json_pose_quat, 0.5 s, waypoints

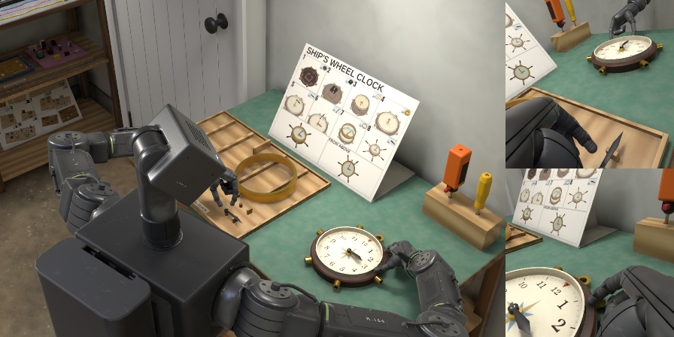R 576 -188 833, -12 66 -74, 98 20 1, 39, tips 16 4 104, 14 76 106, 5 37 61, -8 34 54, -17 33 49. L 490 232 858, -29 -29 -91, -71 71 0, 9, tips 13 -24 104, 12 -55 106, 5 -37 62, -8 -34 55, -18 -33 50. Base. Camera -530 -652 2054, 61 48 -63, 61 -79 -1
{"right": {"position": [0.576, -0.188, 0.833], "rotation": [0.275, -0.589, -0.724, -0.232], "gripper": 0.039, "thumb": [0.016, 0.004, 0.104], "index": [0.014, 0.076, 0.106], "middle": [0.005, 0.037, 0.061], "ring": [-0.008, 0.034, 0.054], "little": [-0.017, 0.033, 0.049]}, "left": {"position": [0.490, 0.232, 0.858], "rotation": [0.192, 0.375, -0.903, 0.082], "gripper": 0.009, "thumb": [0.013, -0.024, 0.104], "index": [0.012, -0.055, 0.106], "middle": [0.005, -0.037, 0.062], "ring": [-0.008, -0.034, 0.055], "little": [-0.018, -0.033, 0.050]}, "base": [0.000, 0.000, 0.000]}

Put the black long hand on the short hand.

{"right": {"position": [0.575, -0.186, 0.827], "rotation": [0.277, -0.589, -0.724, -0.227], "gripper": 0.040, "thumb": [0.013, 0.004, 0.104], "index": [0.013, 0.077, 0.106], "ring": [-0.008, 0.034, 0.055]}, "left": {"position": [0.488, 0.247, 0.852], "thumb": [0.012, -0.024, 0.105], "index": [0.013, -0.054, 0.105], "middle": [0.005, -0.037, 0.063]}}
